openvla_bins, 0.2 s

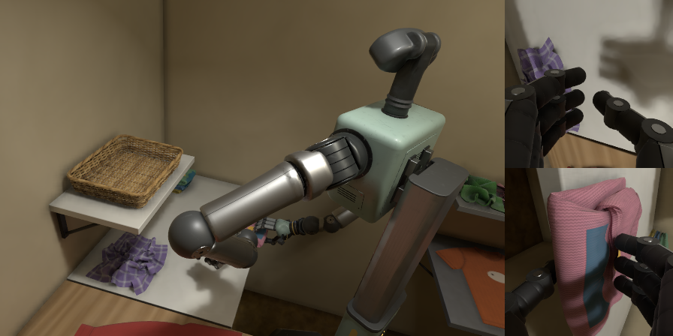R 33 286 1471, -90 22 38, -38 -84 -40, 48, tips 0 -34 145, 23 32 147, 0 32 147, -23 32 147. L -163 312 1192, -61 38 70, 52 85 -1, 7, tips 0 13 145, 23 -12 147, 0 -12 147, -23 -12 147. Base. Camera 1833, 13 -84 -53

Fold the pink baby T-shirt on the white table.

127 127 127 128 128 128 55 128 132 128 128 122 128 128 123 128 128 122 128 128 128 128 128 128 128 15 128 128 128 128 128 128 128 128 128 128 128 128 128 128 128
